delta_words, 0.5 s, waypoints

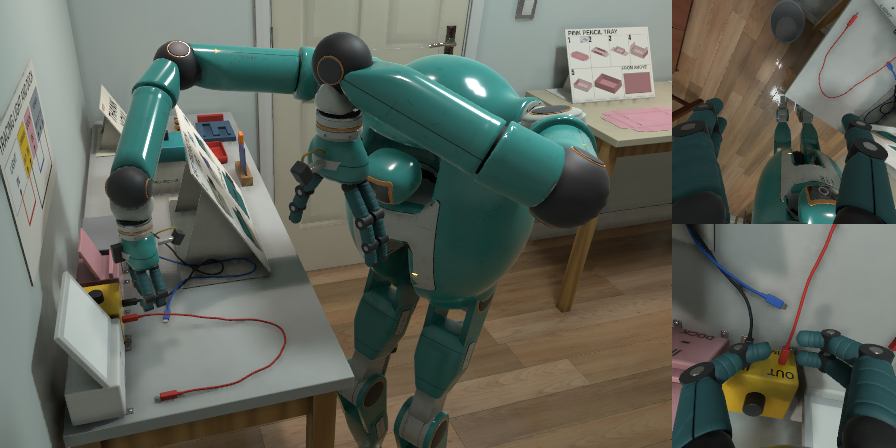R -328 691 878, 0 100 0, 59 0 -81, 24, tips 0 -21 129, 12 20 131, -12 20 130. L 14 423 698, 0 100 0, -76 0 66, 126, tips 0 75 145, 12 -74 147, -12 -74 147. Base. Camera 757, 2 51 86, 100 -4 0

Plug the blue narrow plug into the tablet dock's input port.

R right 7 down 2 away 13 ccw 33 open 1t500499500i500501500m500501500 L right 0 B500500500
